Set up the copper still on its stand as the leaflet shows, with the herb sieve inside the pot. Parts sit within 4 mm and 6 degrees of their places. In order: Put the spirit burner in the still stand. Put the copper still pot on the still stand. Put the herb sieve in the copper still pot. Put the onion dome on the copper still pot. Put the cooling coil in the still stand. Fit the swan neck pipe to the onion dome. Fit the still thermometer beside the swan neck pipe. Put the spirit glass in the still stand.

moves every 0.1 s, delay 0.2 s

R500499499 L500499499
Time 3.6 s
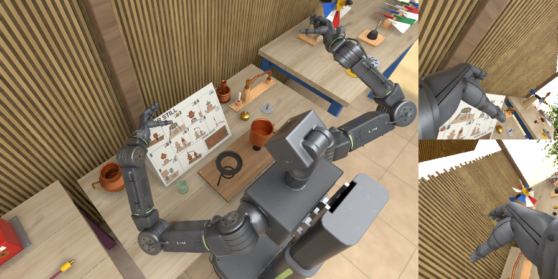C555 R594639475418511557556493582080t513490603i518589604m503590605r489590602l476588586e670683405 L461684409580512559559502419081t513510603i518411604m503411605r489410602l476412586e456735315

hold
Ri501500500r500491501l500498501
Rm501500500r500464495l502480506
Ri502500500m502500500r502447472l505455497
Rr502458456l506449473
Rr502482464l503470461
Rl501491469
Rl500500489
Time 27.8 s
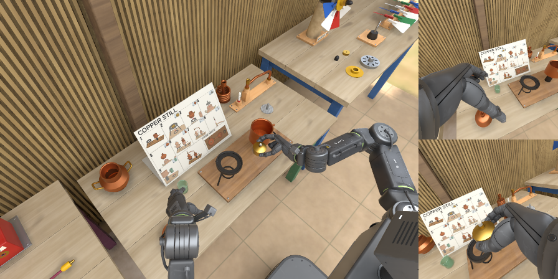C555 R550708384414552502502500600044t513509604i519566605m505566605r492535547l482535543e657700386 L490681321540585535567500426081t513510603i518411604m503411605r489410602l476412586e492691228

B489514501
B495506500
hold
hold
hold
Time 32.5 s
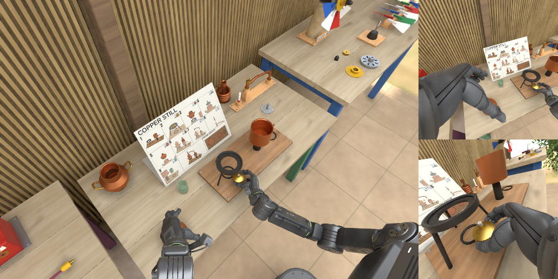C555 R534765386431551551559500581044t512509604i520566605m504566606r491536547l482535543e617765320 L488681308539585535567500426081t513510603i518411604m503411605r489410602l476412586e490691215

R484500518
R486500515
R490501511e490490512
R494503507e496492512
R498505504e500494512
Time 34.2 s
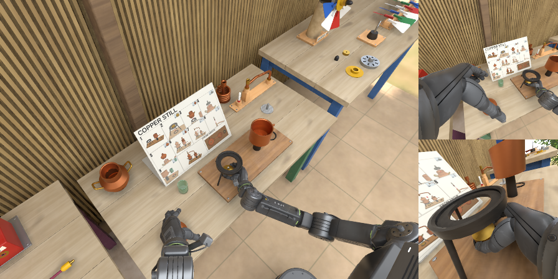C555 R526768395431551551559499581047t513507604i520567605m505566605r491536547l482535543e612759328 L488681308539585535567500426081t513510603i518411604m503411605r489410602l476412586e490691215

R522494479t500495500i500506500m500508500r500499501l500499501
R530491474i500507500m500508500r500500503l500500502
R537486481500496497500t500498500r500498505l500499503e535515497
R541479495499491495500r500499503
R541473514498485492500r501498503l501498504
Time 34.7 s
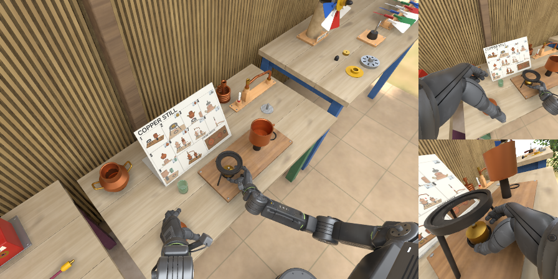C555 R532766389431551551559499581059t513502604i520574605m505575605r491536549l481535545e620764324 L488681308540585535567500425081t513510603i518411604m503411605r489410602l476412586e490691215

R538469527498481490500r500499503l501499503e534496526
R537464530498479488500l501499502e531490531
R536460526498479488500r500500502l500500502
R532462516498482490500
R526467508499486492500r500500501e525482532
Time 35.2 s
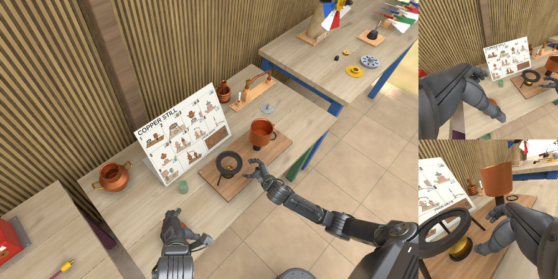C555 R547757393429560536542496591060t513503604i520575605m505576605r491533554l482533549e632764331 L488681308540585535567500426081t513510603i518411604m503411605r489410602l476412586e490691215

R518469501500488494500e541459555
R519474501499490494500e552441565
R526473501498490492500e555434560
R536467501497487490500e555432546
R542457499497483489500e557426536
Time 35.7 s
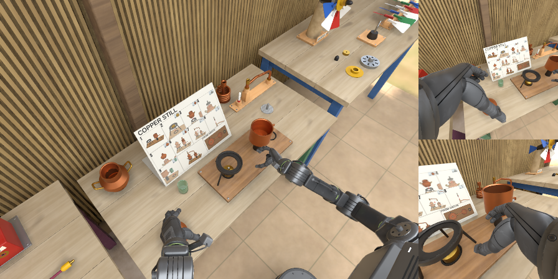C555 R557742397431570519520493598060t513503604i520575605m505576605r492533555l482533550e651747354 L488681308540585535567500426081t513510603i518411604m503411605r489410602l476412586e490691215

R546452498497480488500e560419527
R547452498496480488500e558419516
R546456499496480489500e552429504
R540461499496483491500e541446497
R531470500497486494500
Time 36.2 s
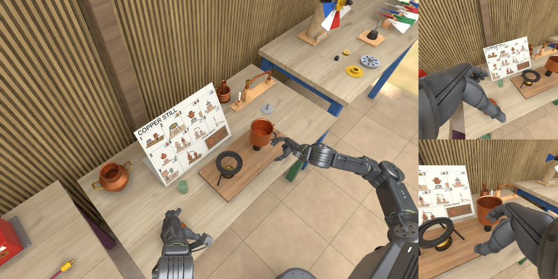C555 R572728396439579503498495600060t513503604i520575605m505576605r492533555l482533550e670722364 L488681308539585535567500426081t513510603i518411604m503411605r489410602l476412586e490691215

R521479500498491496500
R511488500499495498500
hold
R502498499
hold
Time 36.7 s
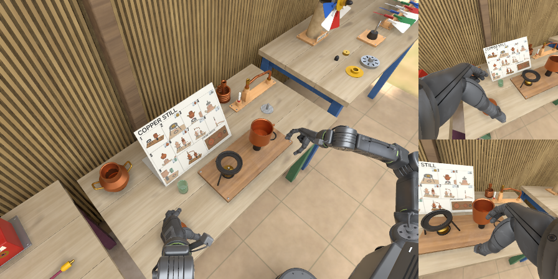C555 R584716395448585489480500598060t513503604i520575605m505576605r492533555l482533550e682707362 L488681308539585535567500426081t513510603i518411604m503411605r489410602l476412586e490691215

hold
hold
B505500500
B514500500
B526500500
B536500500
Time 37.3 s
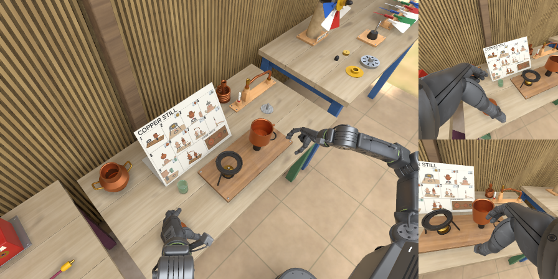C555 R584716395448585489479500598060t513503604i520575605m505576605r492533555l482533550e681707364 L488681308539585535567500426081t513510603i518411604m503411605r489410602l476412586e488691217

B545500500
B551499500
B555499500
B556500500
B554500500
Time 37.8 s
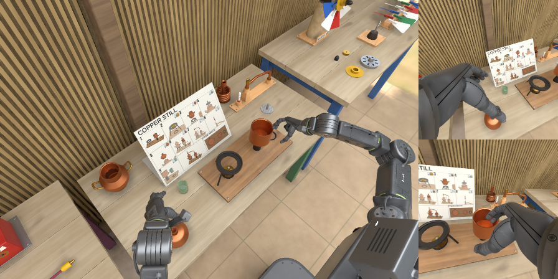C555 R569716413448585489479500598060t513503604i520575605m505576605r492533555l482533550e665707382 L472681326539585535567500426081t513510603i518411604m503411605r489410602l476412586e472691235

B551500500
B546500500
B538500500
B528499500
B518499500
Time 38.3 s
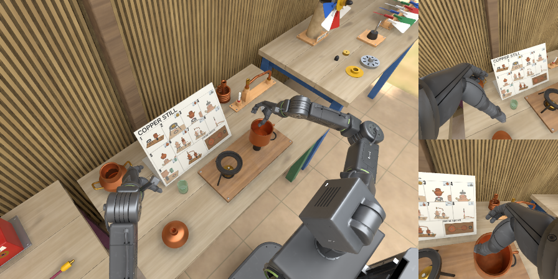C555 R551716433448585489479500598060t513503604i520575605m505576605r492533555l482533550e648707401 L454682346540585535567500426081t513510603i518411604m503411605r489410602l476412586e455691254

hold
hold
hold
hold
hold
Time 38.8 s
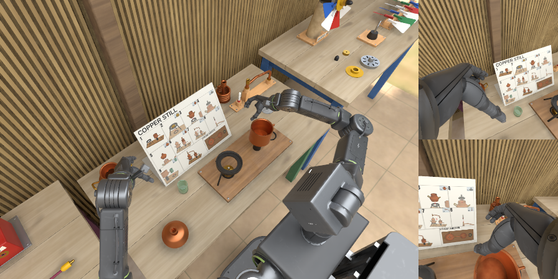C555 R547716437448585489479500598060t513503604i520575605m505576605r492533555l482533550e645706404 L451681350539585535567500426081t513510603i518411604m503411605r489410602l476412586e452691257

hold
hold
hold
hold
Lr500502500
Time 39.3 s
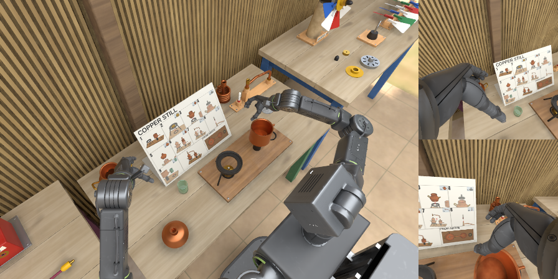C555 R547716437448585489479500598060t513503604i520575605m505576605r492533555l482533550e645707404 L450681350539585535567500426081t513510603i518411604m503411605r489410602l476412586e452691257

Li501500500m501500500r500521501l501508504
Li502500500r501546487l503534504
Lm502500500r502549465l506552486
Lr502531455l505542464
Lr501510469l502519464
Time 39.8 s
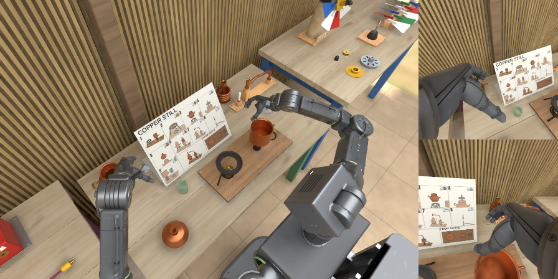C555 R547716437448585489479500598060t513503604i520575605m505576605r492533555l482533550e645707404 L450681350539585535567500426081t513510603i519411604m504411605r490447596l478437592e452691257

Ll501503480
Lr500500496
L499501500
L494506502500498500500l500500498e500500500
L487512506500496500500e501496496
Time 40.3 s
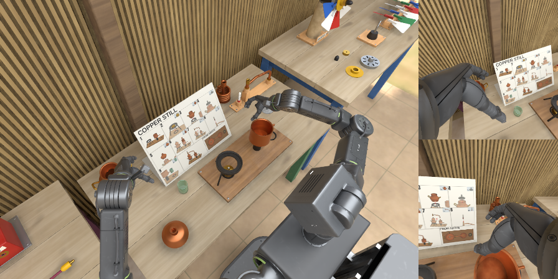C555 R547716437448585489479500598060t513503604i520575605m505576605r492533555l482533550e645707404 L450681350539585535567500426081t513511603i520411604m505411605r491466556l483468553e452691257

L476521510500494500500e501493497
L467529514500492500500l500499499e501493498
L458536517500490501500e499500505
L454541520499488501500e498505511
L451544521499487501500
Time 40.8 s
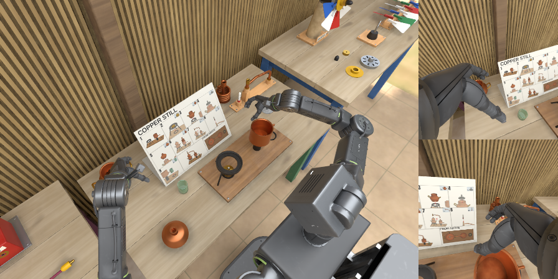C555 R547716437448585489479500598060t513503604i520575605m505576605r492533555l482533550e645707404 L442689355537585537572499430081t513511603i520411604m506411605r492466555l482468551e452689257

L450544522499487501500
L450544522500487501500
L450545522500487502500
L451545522500487502500
L451545522499486502500
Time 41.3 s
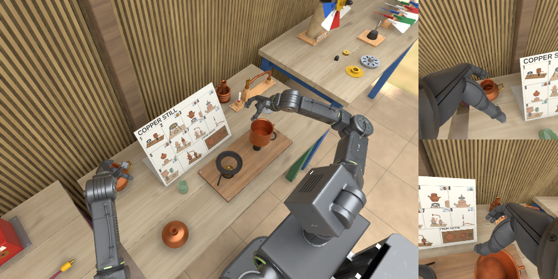C555 R547716437448585489479500598060t513503604i520575605m505576605r492533555l482533550e645707404 L422706364530586542582499443081t513511603i520411604m506411605r492466555l482467550e451694265

L451545522499486501500
L453545522499487501500
L459546521500487501500
L469544519500488502500
L482538515500490502500
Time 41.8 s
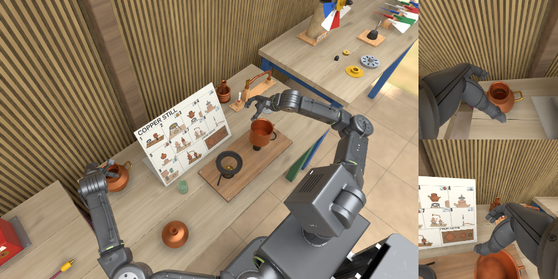C555 R547716437448585489479500598060t513503604i520575605m505576605r492533555l482533550e645707404 L402724374522586546591499459081t513511603i520411604m506411605r492466555l482467550e452699281

L493529511500493501500
L499517506
hold
L501502500
hold
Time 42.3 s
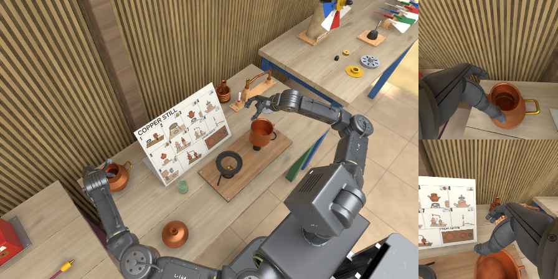C555 R547716437448585489479500598060t513503604i520575605m505576605r492533555l482533550e645707404 L395737379516587547595500469081t513511603i520411604m506411605r492466555l482467550e454703288

hold
hold
hold
L501504501
L502510505
L503518509
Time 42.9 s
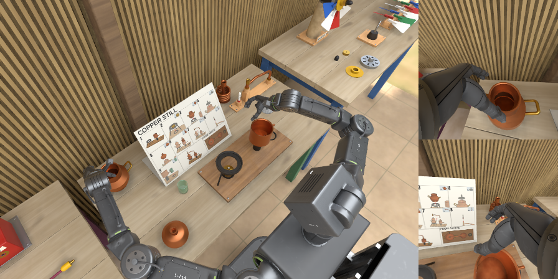C555 R547716437448585489479500598060t513503604i520575605m505576605r492533555l482533550e645707404 L395738379516587548595500469081t513511603i520411604m506411605r492466555l482467550e454704289

L504523512500500501500
L504524513
L504523512
L504519510
L504515507
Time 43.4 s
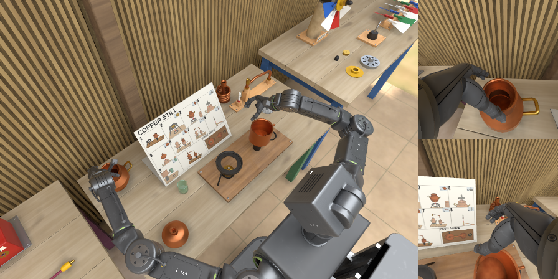C555 R547716437448585489479500598060t513503604i520575605m505576605r492533555l482533550e645707404 L396746384515587547595500469081t513511603i520411604m506411605r492466555l482467550e457708294

L503509504
hold
hold
hold
hold
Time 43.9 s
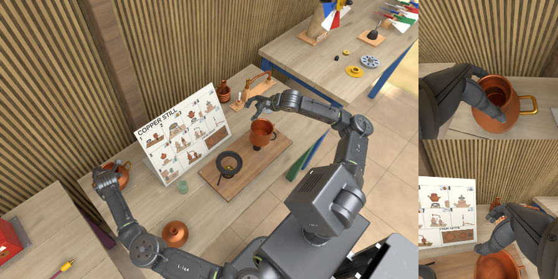C555 R547716437448585489479500598060t513503604i520575605m505576605r492533555l482533550e645707404 L397751386515587548595501469081t513511603i520411604m506411605r492466555l482467550e458709297

Lt500495501i500508501m500505500
hold
Lt500501500i500502501m500505500
L501499499t500499500i500501501m500501500
Lt500482503i500510502m500506501r500500499l500500499
Lt501467503i499518502m500512501r500500497l500500498
Lt502458499i499522501m500518499l501500498
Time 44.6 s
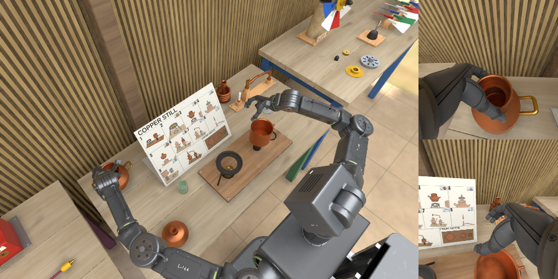C555 R547716437448585489479500598060t513503604i520575605m505576605r492533555l482533550e645707404 L397750386515587548595501469081t513508604i520415605m505415605r492466555l482467550e458709297

Lr500500498l501500498
Lt501461499i499522502m499519499r500500498l501499498
Lt501463499i499523502m499520499r500500498
Li499524502r500500498l500500498
hold
Lr500500498l500500498
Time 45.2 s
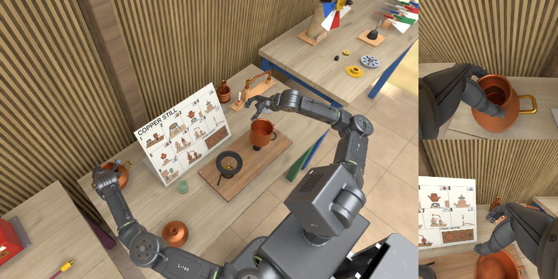C555 R547716437448585489479500598060t513503604i520575605m505576605r492533555l482533550e645707404 L397750387515587547595500469078t513504605i520414604m505414605r492466550l482467546e458709297

hold
L501498498
L501491499r500499498l500499498
L502481498
L504466497
L510454494e491478485
L522448487500501500500t503463499r500499500l500499500
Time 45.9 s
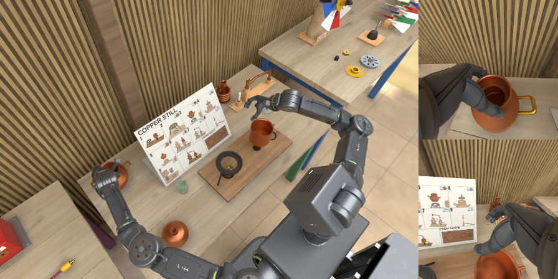C555 R547716438448585489479500598060t513503604i520575605m505576605r492533555l482533550e645707404 L397747386515587547595500469077t512504605i520414605m505414605r492465547l482466543e457708296

L535448480500502500500
L545451474500503500500
L550453471500504500500
L553455472500505499500
L556457474500505499500
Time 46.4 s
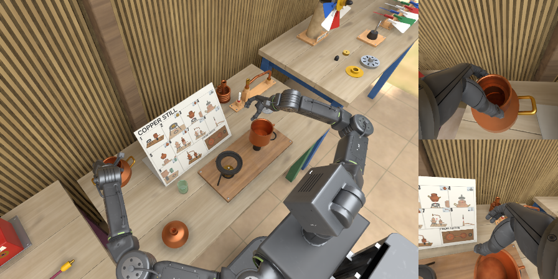C555 R547716437448585489479500598060t513503604i520575605m505576605r492533555l482533550e645707404 L410727379515587547594501467077t512504605i520414605m505414605r492465547l482465543e452699280

L561460480500505499500
L565465486500506500500t504463499i498524502r499499499e500485480
L568471495500506500500
L570477503500507499500
L571484511500507499500e501486514
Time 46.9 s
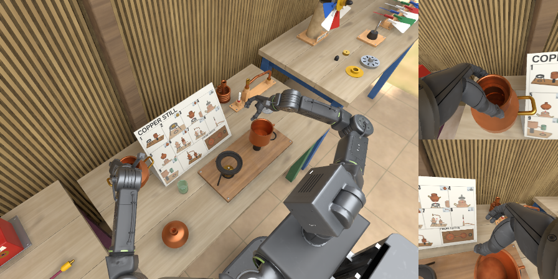C555 R547716437448585489479500598060t513503604i520575605m505576605r492533555l482533550e645707404 L434712372518587546592501461077t512504605i519414605m505414605r491464547l481465543e451694268

L571490517500507499500e502482522
L570496523500507499500e503477527
L569499526500507500500e505474532
L568502527500506500500e508473538
L568503527e512469542
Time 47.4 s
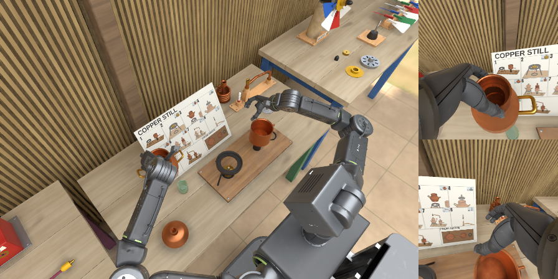C555 R547716438448585489479500598060t513503604i520575605m505576605r492533555l482533550e645707404 L463709378523587544588501453077t513504605i519414605m505415605r491464547l481465543e452687276

L569504526e518462545
L569503524e525455547
L570503521500497500500e533451549
L570503518500494500500e543447551
L571504513500489500500e556445553
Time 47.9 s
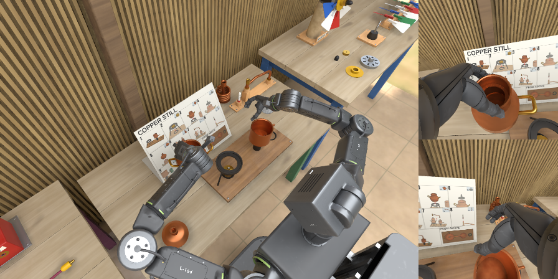C555 R547716438448585489479500598060t513503604i520575605m505576605r492533555l482533550e645707404 L491711389524587544587501451077t513505605i519414605m505415605r491464547l481465543e460671294

L571505510500485500500t502464499e568445552
L567507507500483500500e575452548
L560510505500483500500e574464542
L541514502501488500500e554482531
L522517500501493500500e531496520
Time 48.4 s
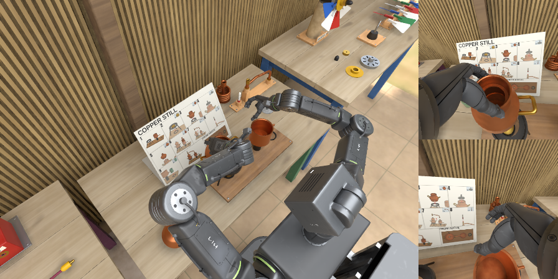C555 R547716438448585489479500598060t513503604i520575605m505576605r492533555l482533550e645707404 L519715394515587547595500468078t513505604i519415605m505415605r491464547l481465543e486651314

L507513499e512502511
L501507498
hold
hold
L501498498
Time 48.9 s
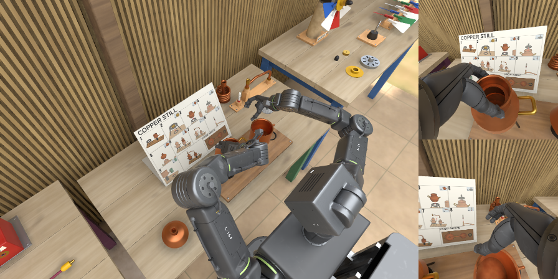C555 R547716438448585489479500598060t513503604i520575605m505576605r492533555l482533550e645707404 L524720395512587548597501474078t513505604i519415605m505415605r491464547l481465543e494650319

hold
hold
hold
Lt501464500
L499497497
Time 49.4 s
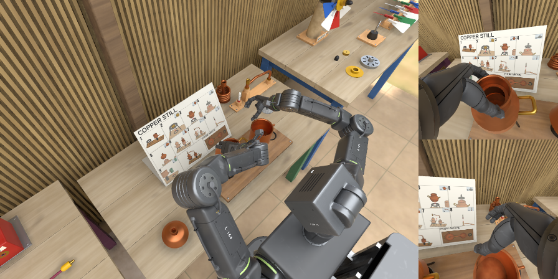C555 R547716438448585489479500598060t513503604i520575605m505576605r492533555l482533550e645707404 L524720395512587548597501474078t513505604i519415605m505415605r491464547l481465543e494650319

hold
hold
L500498498
hold
hold
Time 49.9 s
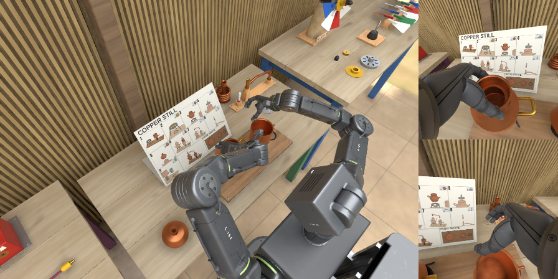C555 R547716438448585489479500598060t513503604i520575605m505576605r492533555l482533550e645707404 L524720394512587548597501474078t511506604i519416605m505415605r491464547l481465543e494649319

L500499498
L500502499501499499500e497506503
L500504499501498499500t504463500e496509505
L500505499
L500505499
L500505498
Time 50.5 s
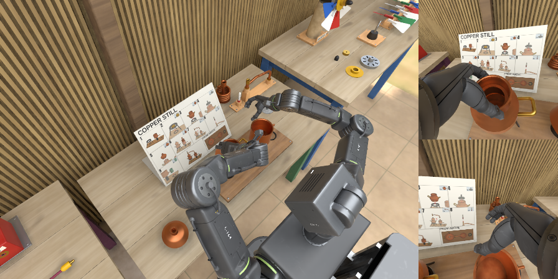C555 R547716438448585489479500598060t513503604i520575605m505576605r492533555l482533550e645707404 L524721395512586549597500475078t511506604i519416605m505415605r491464547l481465543e493651320

L500504498e495510504
L500504498
L500504498
hold
L500500498
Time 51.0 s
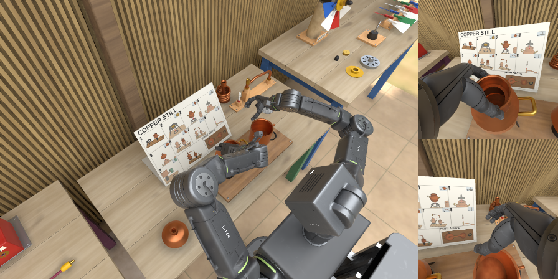C555 R547716438448585489479500598060t513503604i520575605m505576605r492533555l482533550e645707404 L524724395512586549597500476078t512506604i519416605m505415605r491464547l481465543e492654322

hold
hold
R505502504500502500500t500504500i500496500m500497500 L500500499t502472501i500517502m500514500
R511504511500504499500t500510500i500490500m500492500 Lt500491501i500506501m500505500
R520509521500508499500t500513500i500487500m500488500 Lt500501500i500499500m500499500
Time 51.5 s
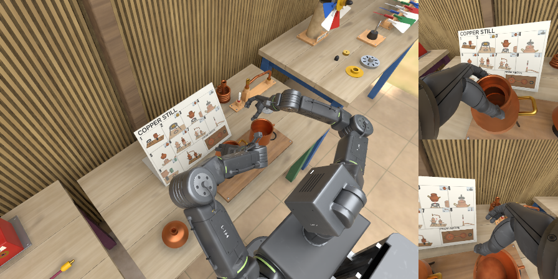C555 R547717438448585489480500598059t513503604i520574605m505575605r492533555l482533550e645707404 L524724395512586549597500476078t513506604i519415605m505415605r491464547l481465543e492655322

R528512530500511498500t500512500i500489500m500488500 L500499498t500501500i500499500
R535517538500515498500t500503500i499499500m500499499 L499493495t500501500i500498500m500498500e503490495
R539520542500517497500t500507499i499497500m500497499r500501499l501500498 L498486490t500501500m500498500e505481488
R540524544500518496500t500502500i500498500m500496500r500500501l501500500 L493476483t500502499i499498499m500497500e501476479
R540527545500519496500t500501500i500499500m500499500r500500501 L486472477i500498499m500498500r500500501l500500501e491477471
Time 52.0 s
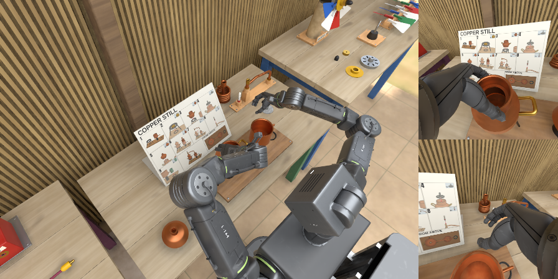C555 R559722451449586496495501600034t513517604i520563605m505564605r492534555l482533550e651703401 L524723394512586549597500476081t512509604i519412605m505413605r491464547l481465543e492652320

R539529545500519496500t500506499i500496499m500497499r500500499l500500499 L471477471t500501500i500498500r500501503l500502502e477484463
R538530545500519496500t500500501i500499500m500499500r500501500l499500500 L457486468500501500500r501503504l501502505e466492457
R538530546500518496500t500505500i500498500m500497500r500500499l500500499 L447495466i501501501r500502505l501501503e460499452
R537529547500516496500t500498501i500501501m500500501r500500501l500500501 L442498465501502500500t500499500r500500503e459504448
R538527547501515497500t500498500 L441500464r500500502l500500501
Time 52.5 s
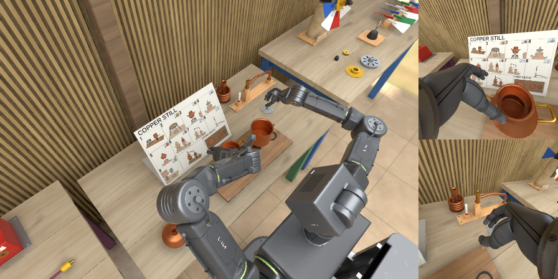C555 R575734470454588508521502598025t513521604i520559605m505560605r492534555l482533549e653703399 L512715383513586550597500475081t512511603i519410604m505411605r492466551l482467547e483646305

R537527546501515497500 L441501464r500500502
R531530542501514497500 L441501464500501500500l500500501
R523532535500514497500 L440501465500501500500r500500502l500500501
R511530523500511497500 L440501465500502500500l500500501
R502525512500509498500 L440501465501502500500e475535435
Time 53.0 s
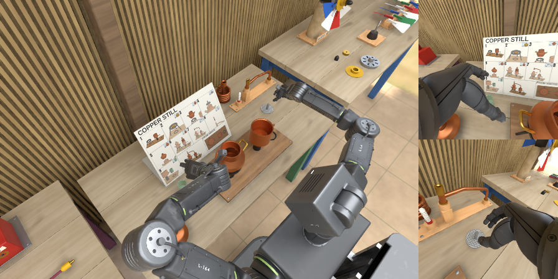C555 R589746488459590517540501592028t513519604i520560606m505560605r492534556l482533550e648709402 L487715370514585550596500473081t512510603i520412605m505411605r492466554l482466548e467652281

R498515504 L440501464r500500501l501500501e477544435
L441501464501501500500e483546438
R499502499 L444501466e489545445
R500500499 L449501470500501500500l500501501e495539453
L460501476e499528466
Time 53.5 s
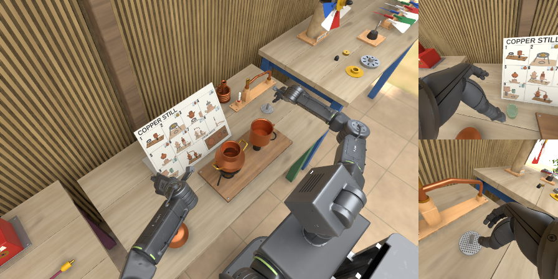C555 R590753491462591520547500588028t513519604i520560606m505560605r492534556l482533550e644713403 L463715357516585551596500470081t512510603i520412605m505411605r492466556l482467550e458668255

L471501482
L483501489
hold
hold
L500499499
